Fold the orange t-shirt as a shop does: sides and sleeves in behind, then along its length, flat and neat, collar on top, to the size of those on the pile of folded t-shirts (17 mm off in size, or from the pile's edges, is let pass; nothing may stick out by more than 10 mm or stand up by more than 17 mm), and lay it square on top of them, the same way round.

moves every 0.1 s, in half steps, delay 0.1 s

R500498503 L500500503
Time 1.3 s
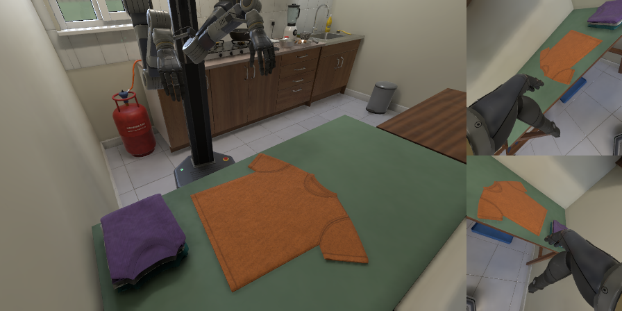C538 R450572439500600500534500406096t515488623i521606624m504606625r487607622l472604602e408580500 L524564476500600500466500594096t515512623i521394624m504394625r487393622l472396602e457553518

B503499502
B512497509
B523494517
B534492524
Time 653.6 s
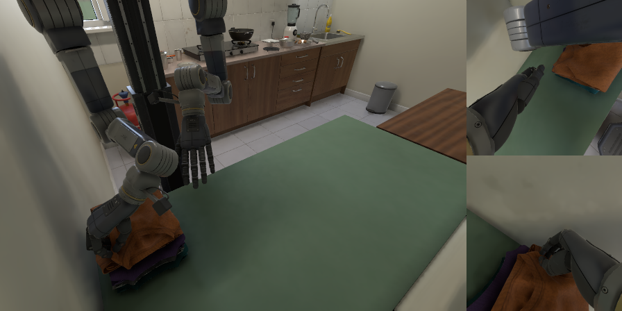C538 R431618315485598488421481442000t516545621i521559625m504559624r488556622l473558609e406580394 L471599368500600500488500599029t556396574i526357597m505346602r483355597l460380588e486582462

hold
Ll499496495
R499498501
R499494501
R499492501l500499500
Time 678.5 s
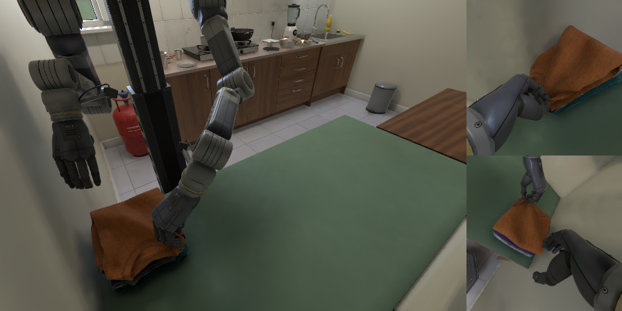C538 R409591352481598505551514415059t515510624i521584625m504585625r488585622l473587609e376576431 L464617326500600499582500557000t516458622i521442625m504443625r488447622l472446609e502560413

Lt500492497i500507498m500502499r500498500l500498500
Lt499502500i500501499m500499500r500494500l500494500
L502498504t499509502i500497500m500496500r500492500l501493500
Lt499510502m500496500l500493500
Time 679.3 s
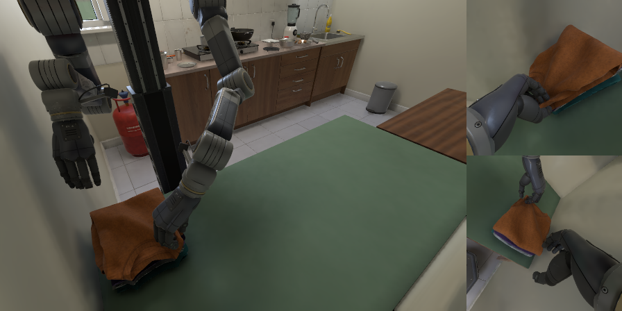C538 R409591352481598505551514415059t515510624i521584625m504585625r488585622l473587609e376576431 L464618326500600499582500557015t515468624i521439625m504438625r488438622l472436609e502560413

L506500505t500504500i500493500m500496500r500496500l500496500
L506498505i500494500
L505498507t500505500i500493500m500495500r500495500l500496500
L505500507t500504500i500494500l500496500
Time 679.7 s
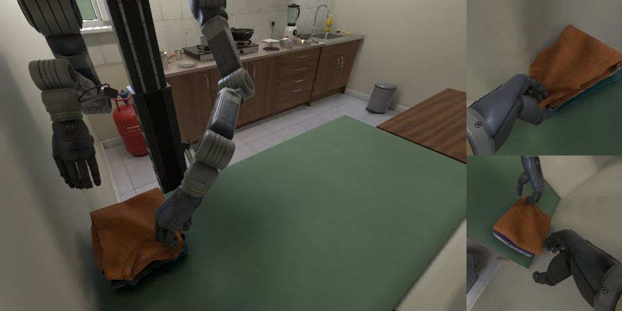C538 R409591352481598505551514415059t515510624i521584625m504585625r488585622l473587609e376576431 L465618326500600499583500556025t515473624i521431625m504433625r488433622l472431609e503560414

L506500505t500505500i500493500m500495500r500495500l500495500
L506498505
L506498508
L506496508i500499500
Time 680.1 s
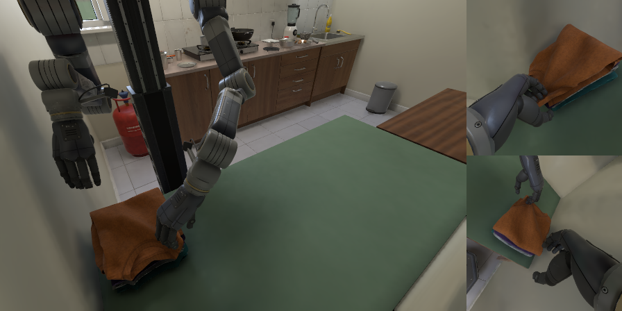C538 R409591352481598505551514415059t515510624i521584625m504585625r488585622l473587609e376576431 L466618327500600499582500557037t515478624i521424625m504428625r488428622l472426609e503561415

L503492505i500501500
L502486504i500503500
L500476503i500504500
L502468504t500503500i500501500m500497500r500497500l500497500
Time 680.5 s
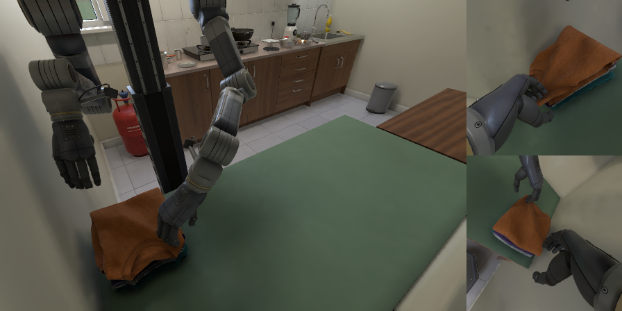C538 R409591352481598505551514415059t515510624i521584625m504585625r488585622l473587609e376577431 L467616328500600499583500556038t515479624i521424625m504427625r488427622l472425609e504561416

L505460510
L507460514
L505474510
hold
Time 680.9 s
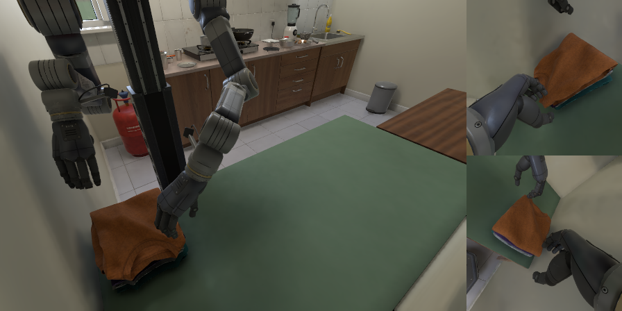C538 R409591352481598505551514415059t515510624i521584625m504585625r488585622l473587609e376576431 L468608329500600499582500557041t515481624i521425625m504425625r488424622l472422609e507561417

hold
hold
hold
L501496508499498501500t500502500i500498500m500499500r500499500l500498500
L504494517497494503500t500504500i500496500m500496500r500496500l500496500
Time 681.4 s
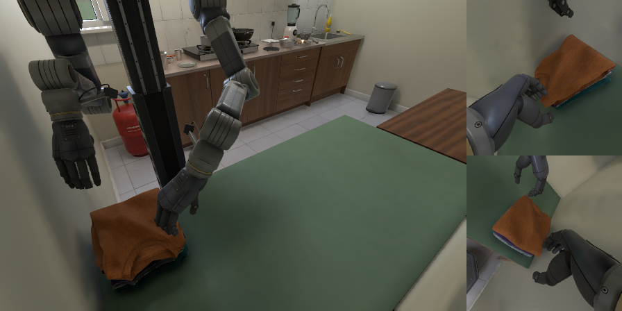C538 R409591352481598505551514415059t515510624i521584625m504585625r488585622l473587609e376576431 L468607330500600499582500557041t515481624i521425625m504424625r488424622l472422609e507561417

L506494527496488504500t500505500i500495500m500496500r500496500l500496500
L506492535495486506500i500497500m500497500l500497500e511528547
L508488542493482507500t500506500i500494500m500494500r500494500l501497500
L510486546493478507500t500503500i500497500m500497500r500496500l500497500
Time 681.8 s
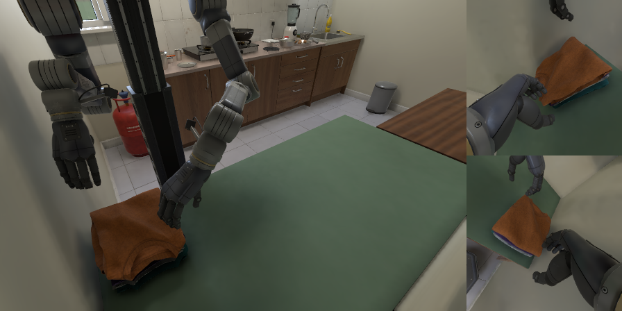C538 R409592352481598505551514415059t515510624i521584625m504585625r488585622l473587609e376577431 L469606334497600496578505563050t515486624i521420625m504420625r488420622l472418609e508566425

L508488545493480507500t501507500i500493500m500493500r500493500l500493499
L507490538495484506500t501503500i500497500m500497500r500497500l500496500
L506492527496488504500t500506500i500495500m500495500r500495500l501497500
L504494517497492503500
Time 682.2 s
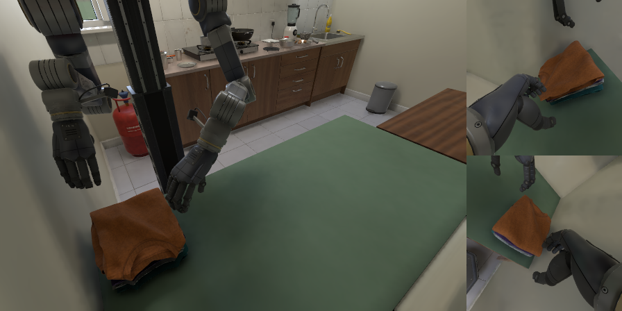C538 R409591352481598505551514415059t515510624i521584625m504585625r488585622l473587609e376577431 L471603343492599490567512573063t515492624i521414625m504414625r487413622l472411609e506574439

L502496510t500503500l500498499
Lm500499500
hold
hold
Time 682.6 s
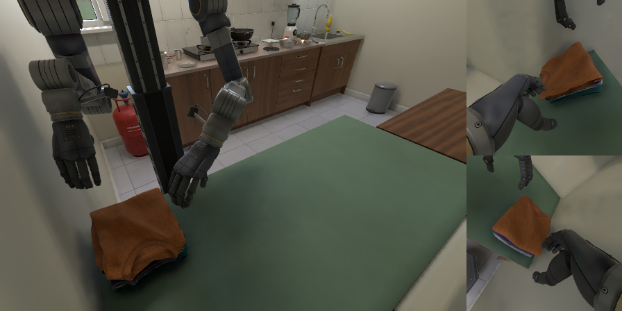C538 R409591352481598505551514415059t515510624i521584625m504585625r488585622l473587609e376577430 L472603345491599489564514575069t515496624i521411625m504411625r487410622l473410608e505576442

Lt505498501i500496500m500499500
Lt531480499i501484497m500490500r500496500l500499500
Lt552455487i503467488m500473499r499484499l497493498
Lt549433468i505457477m500451488r497462489l494486493
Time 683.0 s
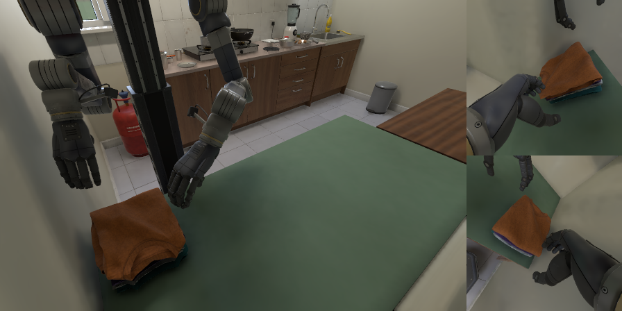C538 R409591352481598505551514415059t515510624i521584625m504585625r488585622l473587609e376577430 L472603345491599489564514575068t536485625i522400624m504404626r487408622l472408608e505576442

Lt516426455i504466478m500451478r496456481l490476484
Lt487443462i502481485m500467479r497471484l491478483
Lt481469480i501492492r498488491
Lm501495495r499493492l498496495
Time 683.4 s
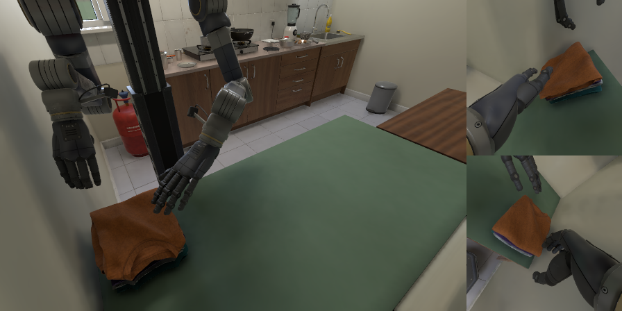C538 R409591352481598505551514415059t515510624i521584625m504585625r488585622l473587609e376577430 L472603345491599489564514575034t564403578i526359600m504349605r483362605l462382591e505576442

Lt494497499r499493493
L496500502499500501500l500498497
L489504501497502503500t499499499l499497496
L479508497497504503500
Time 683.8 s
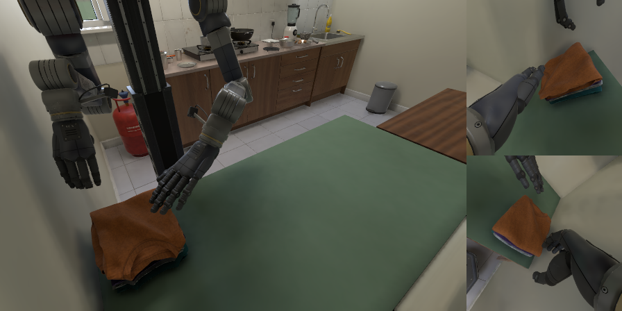C538 R409591352481598505551514415059t515510624i521584625m504585625r488585622l473587609e376577430 L471603345490599488564515575030t555397575i527357597m505346602r482355597l461379587e505576442

L467512495496504504500
L457516494492506506500
L449520495491508508500
L446520498491508508500
